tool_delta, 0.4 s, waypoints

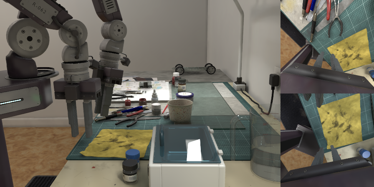R -169 284 720, 0 100 -1, 98 0 -19, 28. L -138 280 884, -20 97 -16, 61 0 -79, 28. Camera 345, -1 25 97, 100 4 0

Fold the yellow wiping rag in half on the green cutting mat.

R497501548 L506503550500500497500
